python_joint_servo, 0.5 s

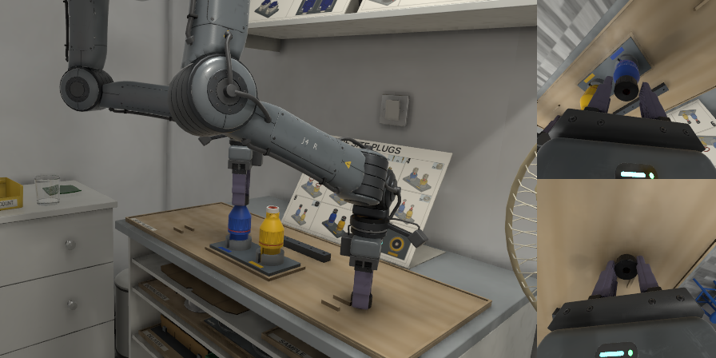R joints -18 7 14 87 -31 -69 -101, 286 -347 26, 0 0 -100, -87 -49 0, 36. L joints -6 7 -49 101 11 -92 -10, 269 -4 143, 0 -1 -100, 76 65 -1, 48. Torso joints 706. Base. Camera -390 -792 398, 67 71 -20, 73 -68 6
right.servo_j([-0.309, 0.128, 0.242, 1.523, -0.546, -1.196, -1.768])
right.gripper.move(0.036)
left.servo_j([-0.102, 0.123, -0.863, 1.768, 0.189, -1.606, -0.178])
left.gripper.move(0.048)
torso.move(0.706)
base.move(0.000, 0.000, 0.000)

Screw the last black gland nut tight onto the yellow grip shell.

right.servo_j([-0.308, 0.129, 0.239, 1.520, -0.544, -1.195, -1.768])
right.gripper.move(0.001)
left.servo_j([-0.040, 0.122, -1.004, 1.732, 0.691, -1.620, 0.592])
